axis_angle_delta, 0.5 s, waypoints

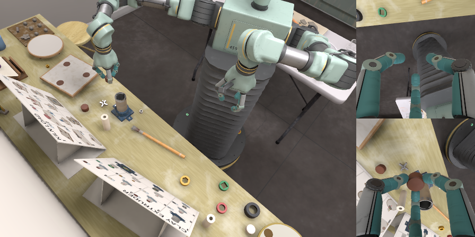R 385 -513 151, 1 0 -100, -15 99 0, 29, tips 0 -23 147, 20 11 147, -19 11 147. L 451 -1 325, 0 0 -100, 0 -100 0, 45, tips 0 30 146, 26 -15 146, -26 -15 146. Base. Camera 1035 -68 989, -55 -10 -83, -32 94 10

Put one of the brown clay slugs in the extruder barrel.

right position: 3.9 5.6 2.9; rotation: 0.00 1.00 -0.09 0.2; gripper: 1.4; thumb: 0.0 0.4 -0.1; index: -0.5 -0.3 -0.2; middle: 0.5 -0.3 -0.2
left position: 0.0 0.0 0.0; rotation: -0.54 -0.84 -0.08 0.1; gripper: 4.5; thumb: 0.0 0.0 0.0; index: 0.0 0.0 0.0; middle: 0.0 0.0 0.0
base: 0.0 0.0 0.0
